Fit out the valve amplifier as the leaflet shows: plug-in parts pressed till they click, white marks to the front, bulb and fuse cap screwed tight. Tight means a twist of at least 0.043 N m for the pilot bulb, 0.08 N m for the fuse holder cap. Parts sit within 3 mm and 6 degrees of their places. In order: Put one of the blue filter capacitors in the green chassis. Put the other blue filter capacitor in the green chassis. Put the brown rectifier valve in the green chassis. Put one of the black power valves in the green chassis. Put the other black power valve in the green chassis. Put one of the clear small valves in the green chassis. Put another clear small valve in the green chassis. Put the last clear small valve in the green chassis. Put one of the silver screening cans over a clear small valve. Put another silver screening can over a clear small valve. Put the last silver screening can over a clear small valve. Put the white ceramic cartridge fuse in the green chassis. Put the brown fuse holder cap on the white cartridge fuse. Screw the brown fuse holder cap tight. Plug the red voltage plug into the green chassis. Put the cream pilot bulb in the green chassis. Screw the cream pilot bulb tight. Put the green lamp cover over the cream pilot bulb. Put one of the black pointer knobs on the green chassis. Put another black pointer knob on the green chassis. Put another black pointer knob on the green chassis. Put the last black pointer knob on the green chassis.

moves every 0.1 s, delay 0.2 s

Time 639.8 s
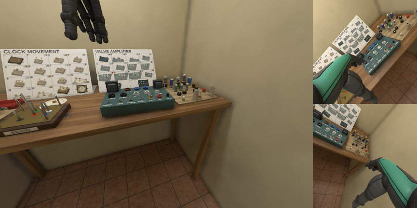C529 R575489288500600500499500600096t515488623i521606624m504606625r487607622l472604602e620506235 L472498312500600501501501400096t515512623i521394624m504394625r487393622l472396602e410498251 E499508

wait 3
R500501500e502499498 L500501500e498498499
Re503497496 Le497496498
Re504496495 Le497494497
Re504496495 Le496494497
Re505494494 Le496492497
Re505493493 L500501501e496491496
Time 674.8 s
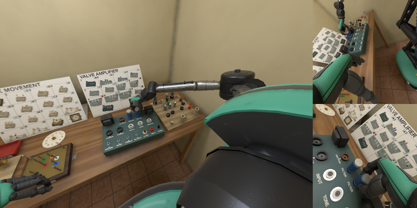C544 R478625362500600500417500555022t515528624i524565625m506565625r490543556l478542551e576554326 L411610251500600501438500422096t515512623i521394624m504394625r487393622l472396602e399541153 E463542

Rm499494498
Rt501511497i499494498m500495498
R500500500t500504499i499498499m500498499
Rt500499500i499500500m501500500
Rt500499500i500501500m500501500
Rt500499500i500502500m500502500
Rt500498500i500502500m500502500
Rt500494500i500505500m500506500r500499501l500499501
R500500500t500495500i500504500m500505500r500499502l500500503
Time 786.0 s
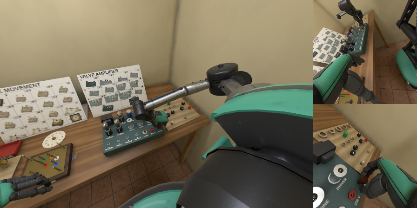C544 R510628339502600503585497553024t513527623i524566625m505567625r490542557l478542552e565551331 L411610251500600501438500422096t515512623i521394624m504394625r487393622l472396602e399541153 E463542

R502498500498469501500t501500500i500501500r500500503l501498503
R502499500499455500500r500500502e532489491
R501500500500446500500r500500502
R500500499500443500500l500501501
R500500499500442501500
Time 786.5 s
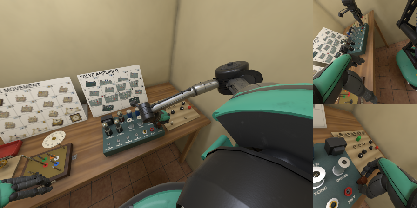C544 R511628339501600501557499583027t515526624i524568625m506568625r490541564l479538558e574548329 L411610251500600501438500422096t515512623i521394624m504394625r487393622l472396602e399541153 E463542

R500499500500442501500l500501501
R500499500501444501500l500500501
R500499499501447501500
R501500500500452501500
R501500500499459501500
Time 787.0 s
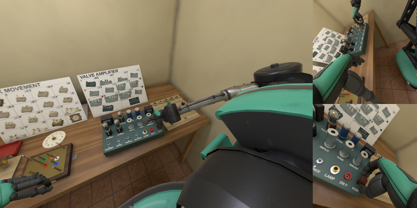C544 R511628339502600500459500591027t515526624i524568625m506568625r490540566l479539559e598544314 L411610251500600501438500422096t515512623i521394624m504394625r487393622l472396602e399541153 E463542

R500499501499463501500
R500499501500466501500
R500499502500468501500
R500500501500469501500
R499500501500467501500
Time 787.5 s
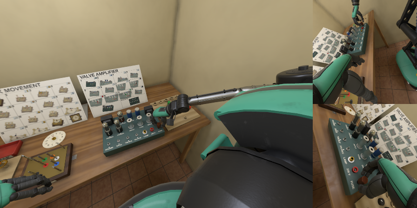C544 R511628338502600501408501539027t515526624i524568625m506568625r490540566l478539559e605542307 L411610251500600501438500422096t515512623i521394624m504394625r487393622l472396602e399541153 E463542

R500500501500466500500
R500499500499459500500
R499499499499451500500
R499499499500445500500e466504529
R499500500500443500500
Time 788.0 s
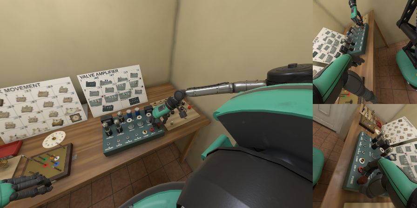C544 R511628339502600501402502478027t515526624i524568625m506568625r490540566l478539559e600543312 L411610251500600501438500422096t515512623i521394624m504394625r487393622l472396602e399541153 E463542

R499499501500442500500
R500500500500441499500e454502526
R500500499500441499500
R501500500500442499500
R501500500501442498500e460500513
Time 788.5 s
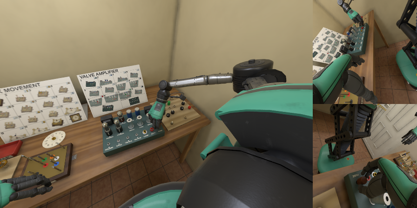C544 R511628338499600501467501406027t515526624i524568625m506568625r490540566l478539559e581544326 L411610251500600501438500422096t515512623i521394624m504394625r487393622l472396602e399541153 E463542

R501500501501442498500
R500499501501442499500e467493508
R500501500501442499500
R500499501502448499500e480490504
R501500500502457498500
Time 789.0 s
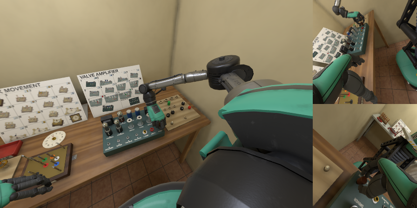C544 R511628338499600500564501423027t515526624i524568625m506568625r490540566l478539559e562544332 L411610251500600501438500422096t515512623i521394624m504394625r487393622l472396602e399541153 E463542

R501499501501473499500
hold
R500500501500498500500
hold
Rt500501500m500499500
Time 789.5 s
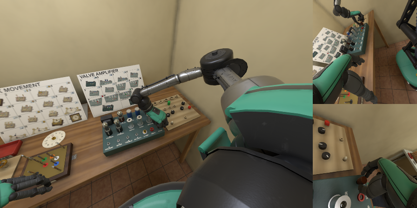C544 R511627339500600501597500475027t515526624i524568625m506568625r490540566l478539559e557541333 L411609251500600501438500422096t515512623i521394624m504394625r487393622l472396602e399541153 E463542

Rt500504500i500495500m500495500
Ri500491500
Rt500504500i500496500m500495500
Rt500504500i500496500m500495500
Rt500501500i500499500m500499500
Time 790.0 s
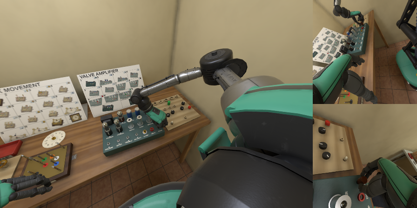C544 R511627339500600501597500475018t515529624i524562625m506564625r490540566l478539559e557541333 L411609251500600501438500422096t515512623i521394624m504394625r487393622l472396602e399541153 E463542

Rt501507498i499496499m500498498r500500499l501500499
Rt501514496i499493498m500495497r500500497l501500497
Rt502517494i499492497m499493496
R501499499501508500500t501513496i499494498m499495498r500500497l501500497
R501499499501519500500t501513496i498493498m500493498r500500497
R501500500500534500500t501514496i498492498l501501498
R501500500499547500500m500494498r500500497l500500498e511505498
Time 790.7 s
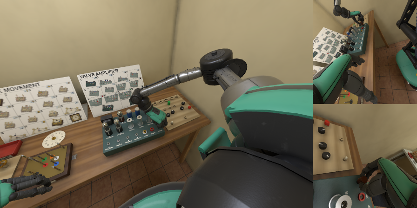C544 R511627339500600501596500472014t515532624i524560625m506561624r490540563l479539556e557541333 L411609251500600501438500422096t515512623i521394624m504394625r487393622l472396602e399541153 E463542

R501500499499554500500l500500498
R500500499500556501500t502517494i499492497m499493497r500501497l500500498
R500500499500557501500t503519494i499491497m500492497l500501498e530502493
R500500499500557501500t503521493i498490497
R500500499500557501500r499501499l500501499
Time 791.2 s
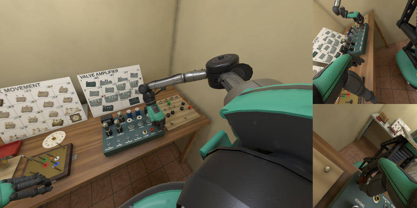C544 R511628338501600501546501411013t515532624i524560625m506560625r490540559l479539553e564544332 L411610251500600501438500422096t515512623i521394624m504394625r487393622l472396602e399541153 E463542

R501500499500557501500t502520493l500501499
R500500499500557501500t502519494i498491497m499493497r500501499
R500500499500557501500t502518494r500501499l500501500
R500500499500556501500t502517495i499492497m500494498r500501499l500501500
R500500500500556501500t502516495
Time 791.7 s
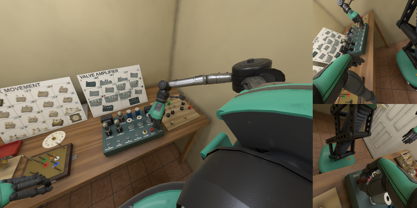C544 R511628338501600501447502415013t515532624i524560626m506560625r490542557l478541551e584544324 L411610251500600501438500422096t515512623i521394624m504394625r487393622l472396602e399541153 E463542

R500500500501551501500
R500500499501545501500
R500500499501539501500t503515495i498493497m499494497
R500500499500534501500
R500500499500532500500i498492497
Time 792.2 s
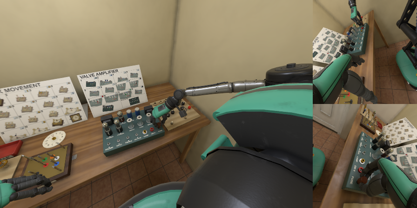C544 R511628339501600501400502492013t514532624i524560625m507560625r490543556l478542551e601542311 L411610251500600501438500422096t515512623i521394624m504394625r487393622l472396602e399541153 E463542

R500500499500532500500t502518494i498490497m500493497
R499500499500532500500t502519493i498489496m500492496
R500500500501533500500
R500500500501538500500t503519493
R499500500500543500500
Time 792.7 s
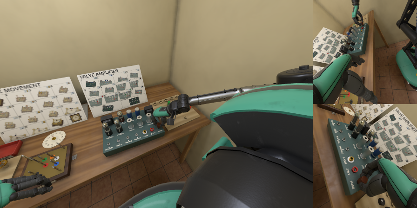C544 R511628338501600500413501550013t514532624i524560625m506561625r490543556l478542551e605542307 L411610251500600501438500422096t515512623i521394624m504394625r487393622l472396602e399541153 E463542

R499500501500549500500e474505528
R499500501500554500500
R500499501501557499500
R500500501500556499500
R500499500500549499500e453507526
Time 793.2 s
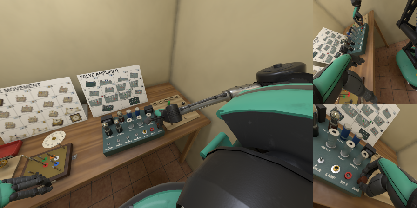C544 R511628339499600500475500597013t515532624i524560625m506560624r490543556l478542551e595544317 L411610251500600501438500422096t515512623i521394624m504394625r487393622l472396602e399541153 E463542

R500499500500539499500
R500499500500523499500
hold
R500499500499502499500
hold
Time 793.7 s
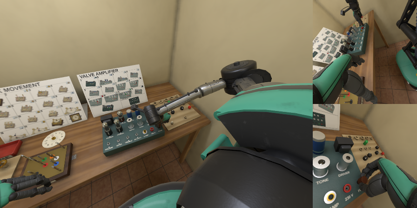C544 R511628338499600502549499587013t515532624i524560625m506560624r490543556l478542551e576547328 L411609251500600501438500422096t515512623i521394624m504394625r487393622l472396602e399541153 E463542

Rt503514496i498492498m500495499
Rt502511497i499494498m500496499
Rt501504499i500497499m500498499
Rt500500499i500500499m500500499
Rt500499500i500501500m500501500
Rt500499500i500502500m500502500
Rt500498500i500502500m500502500
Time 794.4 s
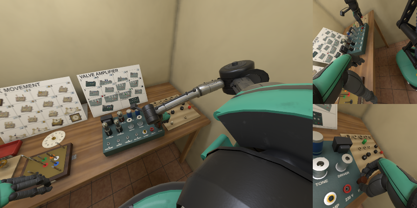C544 R511628338500600501551499586016t515530624i524561625m506561625r490543556l478542551e575547328 L411609251500600501438500422096t515512623i521394624m504394625r487393622l472396602e399541153 E463542

Rt500497500i500504500m500504500
hold
Ri500503500m500503500r500500503l500498504
Ri499502500r500499504l500499503
R500500500500499500500r500498507l501498505
R500500500500490500500t500499500i500501500l501500503
R501500500500478500500m500501500r500501503l500500503
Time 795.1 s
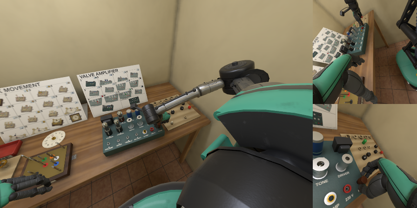C544 R511628338500600501551499586025t514527624i524566625m506567625r490542559l478540554e575547328 L411609251500600501438500422096t515512623i521394624m504394625r487393622l472396602e399541153 E463542

R501500500500463500500r500500502l500500502
R501500500500451500500
R501499500501445500500l501500501
R501499499501444501500r500499501l501500501
R500499499500447501500
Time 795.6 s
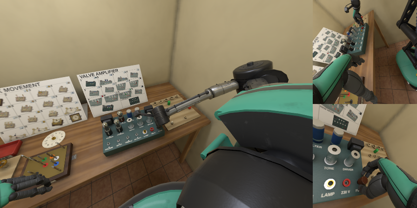C544 R511628339501600500504500600027t514526624i524567625m506568625r490541565l478540558e587545322 L411609251500600501438500422096t515512623i521394624m504394625r487393622l472396602e399541153 E463542

R500500500500451501500r500500501l500499501
R500500500500457501500
R501499501500462501500
R501499501500465501500
R500499501500468501500
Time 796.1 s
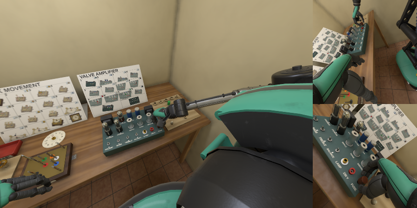C544 R511628338502600501424501565027t514526624i524567625m506568625r490540566l479539559e604542308 L411609251500600501438500422096t515512623i521394624m504394625r487393622l472396602e399541153 E463542

R500499501500469501500
R500500501500468500500
R500500501500465500500
R499500500499463500500
R499499500499456500500e478500523
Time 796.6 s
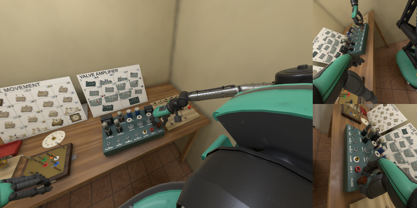C544 R511628339501600501401501512027t514526624i524567625m506568625r490540566l479539560e604542308 L411609251500600501438500422096t515512623i521394624m504394625r487393622l472396602e399541153 E463542

R499499499500448500500
R499498500500444501500
R500501499499443500500e457502530
R500500500500443499500
R500499501501443499500
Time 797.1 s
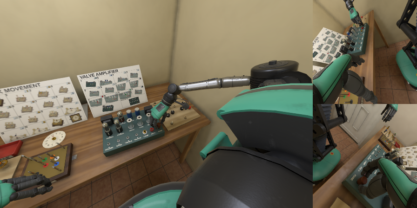C544 R511628338500600501424501435027t514526624i524567625m506568625r490540566l479539560e591543320 L411610251500600501438500422096t515512623i521394624m504394625r487393622l472396602e399541153 E463542

R500500500500443499500
R500500500500443499500e458499515
R501500500501443499500
R501500500502443499500e466495509
R500501500501443498500
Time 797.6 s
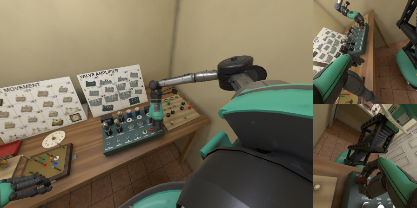C544 R511628338499600500516500401027t514526624i524567625m506568625r490540566l479539560e570544330 L411609251500600501438500422096t515512623i521394624m504394625r487393622l472396602e399541153 E463542

R500500500501444498500
R501500500501452499500e487494502
R501500501501462499500
R500499501501478499500
hold
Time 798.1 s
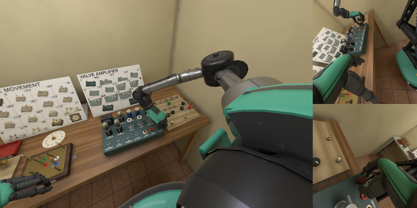C544 R511628338500600500590500457027t514526624i524567625m506568625r490540566l479539560e558542333 L411609251500600501438500422096t515512623i521394624m504394625r487393622l472396602e399541153 E463542

R500500500501499500500
hold
hold
Rt501502500i500498500m500498500
Rt501504500i500496500m500496500
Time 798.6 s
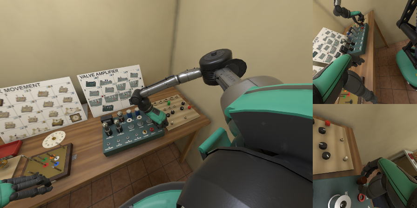C544 R511628338500600501597500476027t514526624i524567625m506568625r490540566l479539560e557541333 L411610251500600501438500422096t515512623i521394624m504394625r487393622l472396602e399541153 E463542

hold
Rt500503500i500496500m500496500
Rt500498500i500496500m500496500
Ri500496500m500496500
Rt500504499i499499499m500500499
Rt501512497i499496498m500498498r500500497l500501498
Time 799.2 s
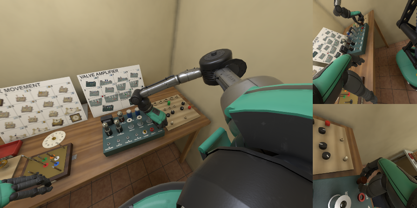C544 R511628338500600501597500476018t515528624i524561625m506561625r490540566l479539560e557541333 L411610251500600501438500422096t515512623i521394624m504394625r487393622l472396602e399541153 E463542

Rt502517495i498494497m500495497l501500497
Rt501509498i499497499m500498499r500500497l501501497
R501499500500502500500t501509498i499496499m500497499r500500497l501501498
R501499500500511500500t501511497i499494499m500496499r500500497l500500498
R501500500500524500500t501512497r500500497l500500498
R501500500500539501500t502515496i499493498m499495498r500500497l500500498e508504499
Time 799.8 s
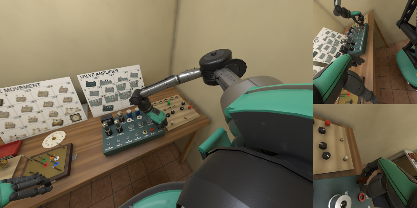C544 R511628338500600501597500475015t515531624i523561625m506561624r490540562l479540556e557541333 L411610251500600501438500422096t515512623i521394624m504394625r487393622l472396602e399541153 E463542

R501500499500550501500t502516495i499492497m499494498l500501498
R500500499500555501500t502518494i499491497m500493497r500501498l500501498
R501500499499557501500t502519494r500501498l500501498e527504494
R501500499499557501500
R501500499500557500500r499501499l500501499
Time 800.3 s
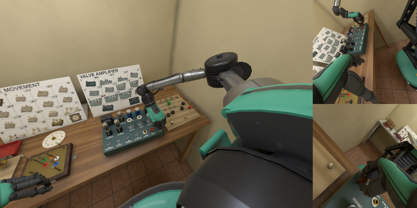C544 R511628338501600502558501418013t515531624i524560625m506560624r490540558l479541553e563543332 L411610251500600501438500422096t515512623i521394624m504394625r487393622l472396602e399541153 E463542

R501500499500557500500e541499485
R501500499500557501500
R501500499500557501500t504519493m499493497r500502499
R501500499500557501500
R500500499500557501500
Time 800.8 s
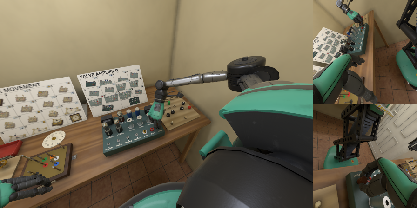C544 R511628338501600501460502408013t514531624i524560625m507560624r490542557l478542551e581543326 L411610251500600501438500422096t515512623i521394624m504394625r487393622l472396602e399541153 E463542

R500500499500556501500
R501500499501550501500
R501500499501543501500
R500500499500537501500
R500500499500533501500
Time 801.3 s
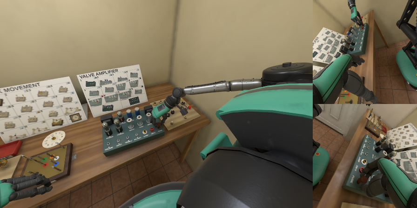C544 R511628339502600501402502482013t515532623i524560625m506560624r490543556l478542551e600542312 L411609251500600501438500422096t515512623i521394624m504394625r487393622l472396602e399541153 E463542

R500500499501532501500
R500500499501532500500
R500500499500532500500
R499500499500534500500t502517495m500492497
R499500499500539500500
